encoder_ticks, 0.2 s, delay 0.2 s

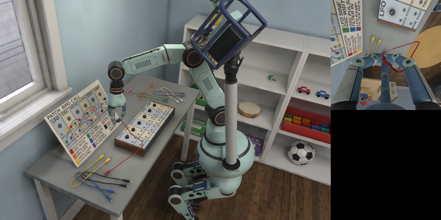R joints -19 13 83 5 70 -130, 470 194 977, 0 15 -99, -84 53 8, 12, tips 0 -18 147, 10 3 146, -12 4 147. Torso joints 122. Base. Camera 166 1193 1787, 6 -81 -58, -99 -12 7
1826,2191,2998,2100,2843,569,12,0,-18,147,10,3,146,-12,4,147,122,0,0,2048

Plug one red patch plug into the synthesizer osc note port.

2071,2200,3130,2377,2940,529,0,0,-18,147,-4,0,139,1,2,141,122,0,0,2048
